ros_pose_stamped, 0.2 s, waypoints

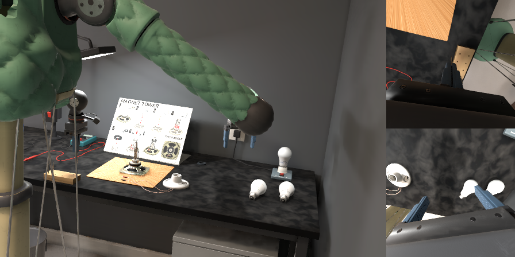R 673 -611 200, 0 0 -100, 47 -88 0, 110. L 505 54 125, -1 0 -100, -100 1 1, 1. Base. Camera -1024 -777 659, 95 21 -23, 23 -97 8
right_pose: {position: {x: 0.6726, y: -0.6110, z: 0.1996}, orientation: {x: 0.970, y: 0.241, z: 0.000, w: 0.000}}
right_gripper: {position: 0.1100}
left_pose: {position: {x: 0.5050, y: 0.0536, z: 0.1252}, orientation: {x: 0.704, y: -0.710, z: -0.001, w: 0.004}}
left_gripper: {position: 0.0008}
base: {forward: 0.0000, left: 0.0000, turn_left: 0.000}

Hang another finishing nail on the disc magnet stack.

right_pose: {position: {x: 0.6723, y: -0.6110, z: 0.1999}, orientation: {x: 0.970, y: 0.241, z: 0.000, w: 0.001}}
left_pose: {position: {x: 0.5440, y: 0.0165, z: 0.1247}, orientation: {x: 0.704, y: -0.710, z: 0.000, w: 0.003}}
left_gripper: {position: 0.0000}
base: {forward: 0.0000, left: -0.0001, turn_left: -0.001}
